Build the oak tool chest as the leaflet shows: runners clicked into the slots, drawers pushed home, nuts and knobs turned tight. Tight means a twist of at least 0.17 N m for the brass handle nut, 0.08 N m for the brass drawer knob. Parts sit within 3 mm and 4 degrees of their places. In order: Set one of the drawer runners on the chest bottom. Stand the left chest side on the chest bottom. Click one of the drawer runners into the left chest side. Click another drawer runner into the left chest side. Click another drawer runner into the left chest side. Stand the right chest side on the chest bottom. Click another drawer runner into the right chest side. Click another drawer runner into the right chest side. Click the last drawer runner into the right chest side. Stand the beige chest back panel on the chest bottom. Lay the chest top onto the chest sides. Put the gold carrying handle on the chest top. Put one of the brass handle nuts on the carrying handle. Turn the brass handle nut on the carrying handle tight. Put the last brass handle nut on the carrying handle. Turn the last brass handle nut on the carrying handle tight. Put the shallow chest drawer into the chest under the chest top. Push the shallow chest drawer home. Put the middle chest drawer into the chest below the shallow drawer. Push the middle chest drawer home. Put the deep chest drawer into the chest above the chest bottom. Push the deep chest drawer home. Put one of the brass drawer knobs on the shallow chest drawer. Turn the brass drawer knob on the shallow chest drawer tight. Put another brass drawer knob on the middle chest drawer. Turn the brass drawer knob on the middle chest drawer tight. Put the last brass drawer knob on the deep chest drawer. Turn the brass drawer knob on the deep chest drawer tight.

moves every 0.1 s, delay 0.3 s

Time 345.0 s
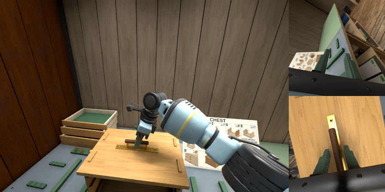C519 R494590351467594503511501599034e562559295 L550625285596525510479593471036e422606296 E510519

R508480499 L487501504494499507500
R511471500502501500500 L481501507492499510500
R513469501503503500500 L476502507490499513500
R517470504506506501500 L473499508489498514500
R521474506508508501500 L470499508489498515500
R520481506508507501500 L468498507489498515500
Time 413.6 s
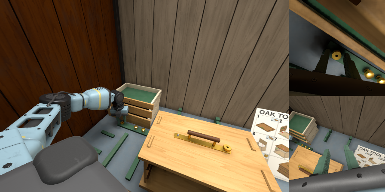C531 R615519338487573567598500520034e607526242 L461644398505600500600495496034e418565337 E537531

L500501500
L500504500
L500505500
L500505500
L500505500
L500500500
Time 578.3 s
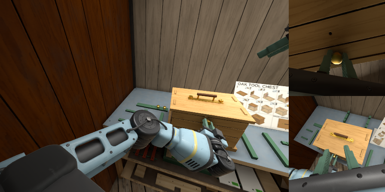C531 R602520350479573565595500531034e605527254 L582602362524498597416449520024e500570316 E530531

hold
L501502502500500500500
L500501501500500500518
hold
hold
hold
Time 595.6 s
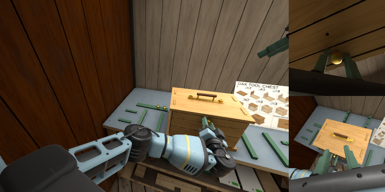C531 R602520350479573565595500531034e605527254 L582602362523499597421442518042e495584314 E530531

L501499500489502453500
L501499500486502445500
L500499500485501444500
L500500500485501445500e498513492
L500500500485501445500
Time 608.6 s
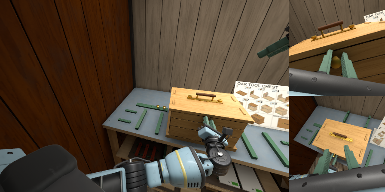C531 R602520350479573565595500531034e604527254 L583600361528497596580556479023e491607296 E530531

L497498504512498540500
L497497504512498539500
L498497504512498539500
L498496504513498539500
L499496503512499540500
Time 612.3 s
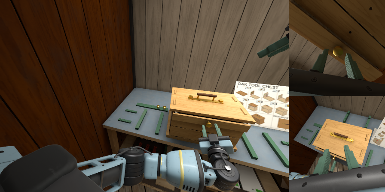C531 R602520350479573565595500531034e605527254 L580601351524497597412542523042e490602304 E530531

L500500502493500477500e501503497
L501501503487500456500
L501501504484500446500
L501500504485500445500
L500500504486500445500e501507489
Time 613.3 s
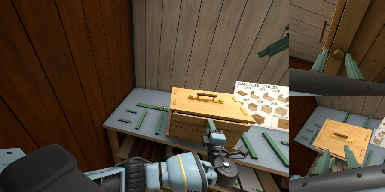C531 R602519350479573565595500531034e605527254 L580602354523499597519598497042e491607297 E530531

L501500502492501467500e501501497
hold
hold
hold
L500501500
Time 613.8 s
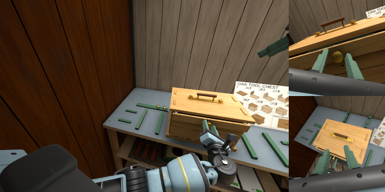C531 R602519350479573565595500531034e605527254 L581603355523498597584551481042e492609292 E530531

L500502499500500500460
L500502499500500500460
L500500499500500500465
hold
hold
hold
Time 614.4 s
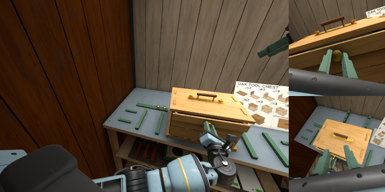C531 R602519350479573565595500531034e605527254 L581603355523498597584551481024e492610291 E530531

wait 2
L501500501
L501500503
L501499505
L502499506
L502500506
L501500506
L501499506
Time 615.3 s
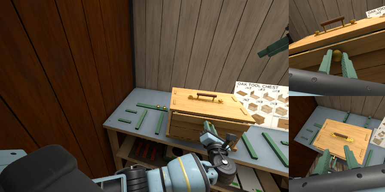C531 R602519350479573565595500531034e605527254 L581603356523499597584551481024e493609292 E530531

L501499506
L502499505
L502499505
L500500500500500500500
L499500500
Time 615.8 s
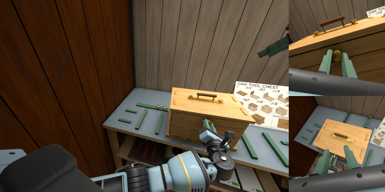C531 R602519350479573565595500531034e605527254 L582603359523499597584551481024e494608293 E530531

L500500500
hold
hold
hold
hold
L500499500503500512500
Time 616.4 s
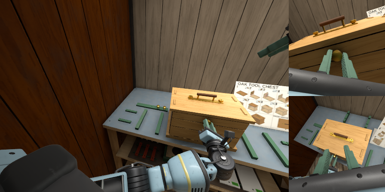C531 R602519350479573565595500531034e605527254 L582603359523499597584551481024e494608293 E530531

L500499501507499527500
L500500501509499534500
L500501500498500491500
hold
L500500500
hold
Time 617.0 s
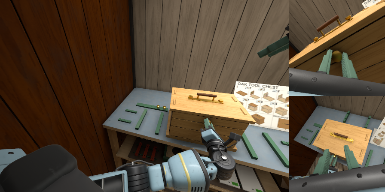C531 R602519350479573565595500531034e605527254 L582603359523499597563576486024e493607294 E530531

hold
L500500500501500505500
L500500500502500510500
L500500500502500508500
hold
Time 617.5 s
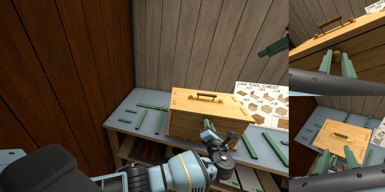C531 R602519350479573565595500531034e605527254 L582603359523499597577561483023e494608293 E530531

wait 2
L500500501
L501500503
L501500505
L500500500
hold
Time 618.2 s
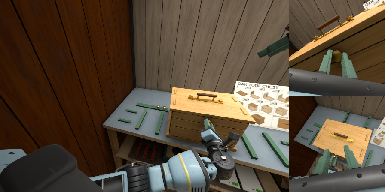C531 R602519350479573565595500531034e605527254 L582603359523499597571568484023e494607293 E530531

hold
hold
L500500501
hold
L500500501500500500519
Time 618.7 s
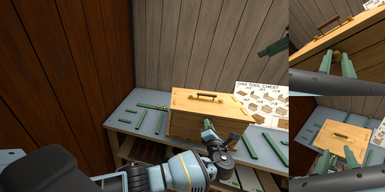C531 R602519350479573565595500531034e605527254 L582603359523499597571568484023e494608293 E530531

hold
hold
hold
hold
hold
L497500487
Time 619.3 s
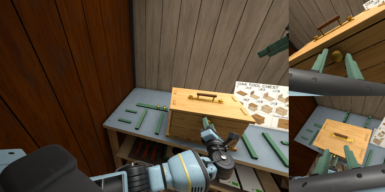C531 R602519350479573565595500531034e605527254 L582603360523499597571568484042e494607293 E530531

L493500475499500500500
L488500476494501500500
L483499484488502498500
L473499494485501497500
L464499503483501497500
L456498510483501497500e472514505
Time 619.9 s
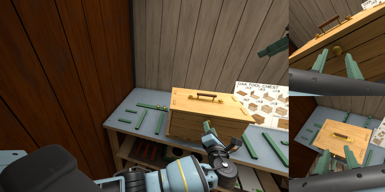C531 R602519350479573565595500531034e605527254 L579603352524503597571567480042e490612290 E530531

L451498513483500497500e470511507
L450500516484500498500e472509507
L451500519484499498500e475506508
L452503522484498498500
L455503524485498498500
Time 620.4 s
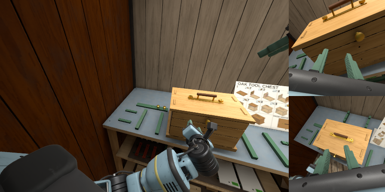C531 R602519350479573565595500531034e605527254 L559602353527531591574553460042e477620290 E530531

L455507526485498498500
L456509528485497498500
L459510531485497499500
L461512533485497499500
L463514534484496499500
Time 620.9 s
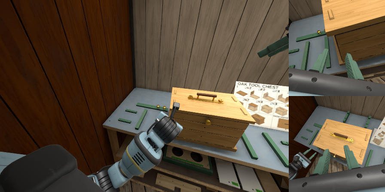C531 R602519350479573565595500531034e605527254 L533604365527556579577536448042e464622295 E530531

L465516536484495500500
L468517537484494500500
L468518538484494500500
L469518538484494500500
L469518537484493501500
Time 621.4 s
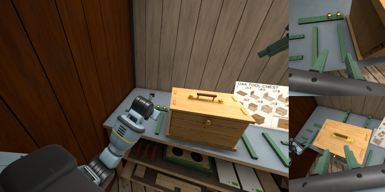C531 R602519350479573565595500531034e605527254 L512611383524576561582518445042e458617304 E530531

L468517535484492501500
L467515533485492502500
L471511527487494502500
L478507518491495502500
L488504509495497501500
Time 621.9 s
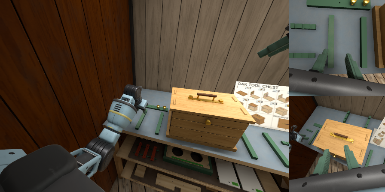C531 R602519350479573565595500531034e605527254 L494621403517591537589502454042e457604318 E530531

L495501503
hold
hold
hold
B506503497
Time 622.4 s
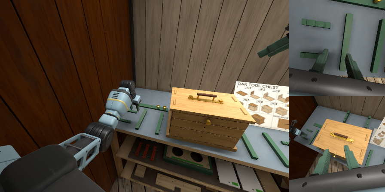C531 R602519350479573565595500531034e605527254 L484624411513596524592497460042e456592326 E530531

B516509491
L501502502 B528516484
B538521478
B546525473
B551528470
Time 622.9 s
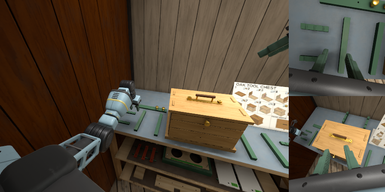C530 R602519350479573566595500531034e605527255 L484623412513596525592498460042e456593326 E530531

B554530469
B555530469
B552528470
B547525472
B540522476
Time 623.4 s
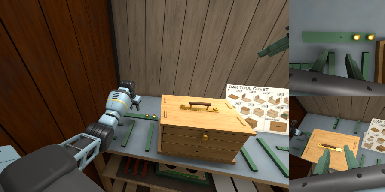C531 R602519350479573565595500531034e605527252 L484624411513596524592497460042e455593322 E530531

B531517482
B520511488
B509505495
hold
hold
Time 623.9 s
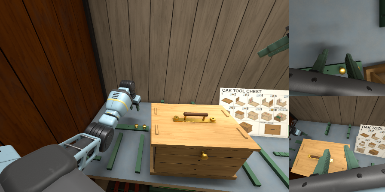C531 R602519350479573565595500531034e605527252 L484625411513596524592497460042e456592324 E530531

hold
hold
hold
hold
hold
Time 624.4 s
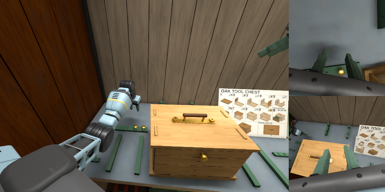C531 R602519350479573565595500531034e605527254 L484624411513596524592497460042e457593327 E530531

hold
hold
hold
Le494499502
Le486497504
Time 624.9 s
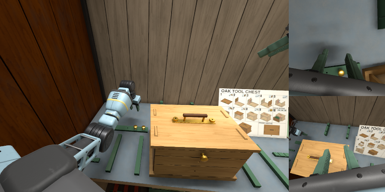C531 R602519350479573565595500531034e605527254 L484624411513596524592497460042e456593326 E530531

L500499500e483495505
Le483493505
L501500500e483493505
Le483492505
L501501499e484491505
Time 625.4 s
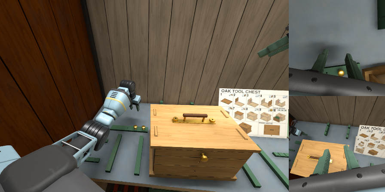C531 R602519350479573565595500531034e605527254 L484624411513596524592498461042e452591328 E530531

Le485489505
L500500499500501500500e486489505
Le487488505
Le488487505
L501500500e489487505
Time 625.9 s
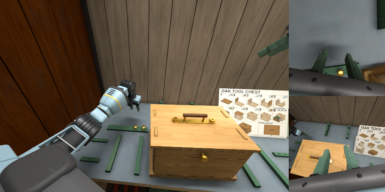C531 R602519350479573565595500531034e605527254 L484624411513596524592498461042e443587330 E530531

Le490486505
Le491486504
hold
hold
hold
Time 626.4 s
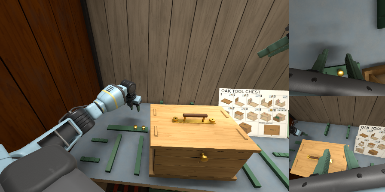C531 R602519350479573565595500531034e605527254 L484624411512596525592498461042e436580333 E530531

hold
L501500494498504501500
L501501488497508503500
L501501482497511505500
L502500477496513506500
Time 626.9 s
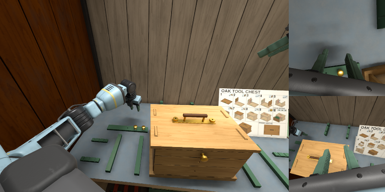C531 R602519350479573565595500531034e605527254 L484624411513596524592498460042e435578333 E530531

L503499475496514506500e493498500
L503498475495515506500
L502498476495515505500
L502500477495514505500
L502503480494514505500
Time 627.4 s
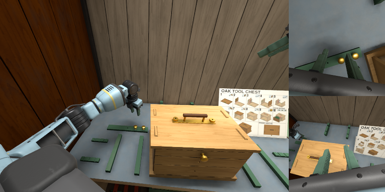C531 R602519350479573565595500531034e605527254 L485624400508599515580503440042e432578333 E530531

L502505483494514504500
L502511487495514503500
L501517492496512503500
L500521496497507502500
L500522499
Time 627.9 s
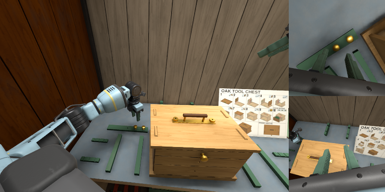C531 R602519350479573565595500531034e605527254 L487625389502600503561501420042e432578333 E530531

L500514500
L500505500500500500500
hold
L500500500
L499501500
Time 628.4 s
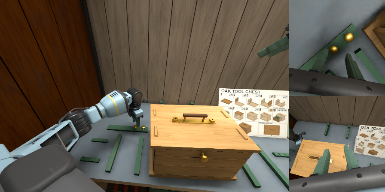C531 R602519350479573565595500531034e605527254 L487634387500600499553500415042e434581332 E530531

L498505502
L496511503500500500497
L496516503
L496518503500500500492
L498516501
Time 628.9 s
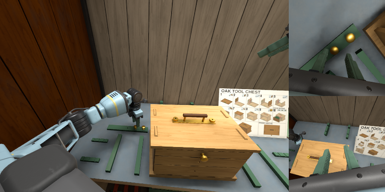C531 R602519350479573565595500531034e605527254 L486636388500600500553500415042e434582332 E530531

L499512500
hold
L500501500
hold
hold
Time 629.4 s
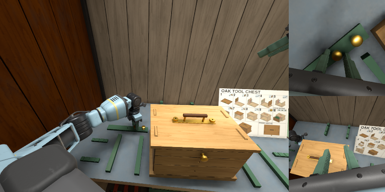C531 R602519350479573565595500531034e605527254 L485644388500600499553499415034e435584330 E530531

L500501500
L500504500
L500505500
L500505500
L500505500
L500506500
L500505500
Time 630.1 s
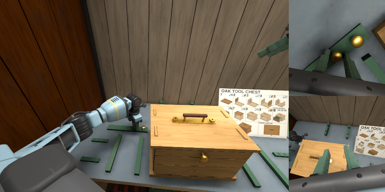C531 R602519350479573565595500531034e605527254 L485645388500600499553500415034e435585330 E530531

L500500500
hold
hold
hold
hold
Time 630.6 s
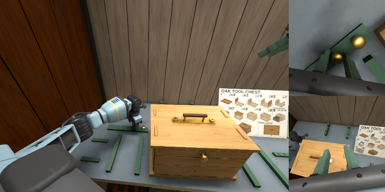C531 R602519350479573565595500531034e605527254 L485647389500600500553500415034e435586330 E530531

hold
hold
L501496501501500500500
L502493501501500500466
L501494501
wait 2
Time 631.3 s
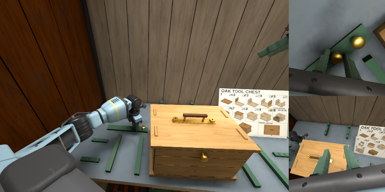C531 R602519350479573565595500531034e605527254 L485646389500600500553500415034e435585330 E530531

L500500500
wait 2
L500486499
L500472500501500499500
L501459506507499496500
L504453511512497494500
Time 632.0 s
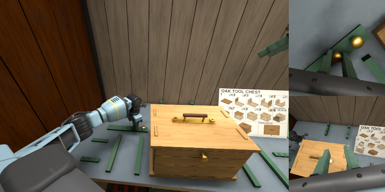C531 R602519350479573565595500531034e605527254 L485645389500600500553500415024e435585330 E530531

L508449515514495493500
L513450517513495493500
L519450515513495493500
L524451510513495492500
L530454503514494492500e506489505
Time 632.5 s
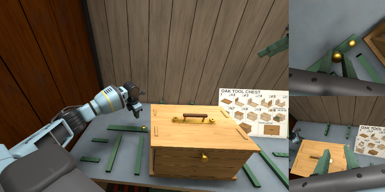C531 R602519350479573565595500531034e605527254 L488621394508598518558510419024e428579331 E530531

L534458497513494492500
L537462490512495492500
L539465485512495491500
L540469481512494491500
L540471478511494491500
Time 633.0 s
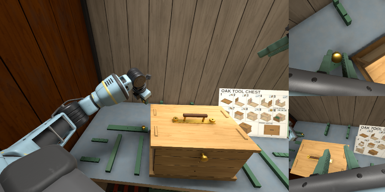C531 R602519350479573565595500531034e605527254 L503595397518588543568521429024e431573334 E530531

L540472477512494491500
L537474479512494491500
L528478485510495491500
L518483491508496493500
L508491496
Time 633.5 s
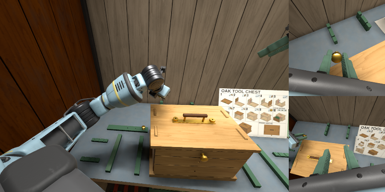C531 R602519350479573565595500531034e605527254 L525579386525572565579523443024e442573335 E530531

L502497499501500499500
hold
hold
B499500500
B494497503
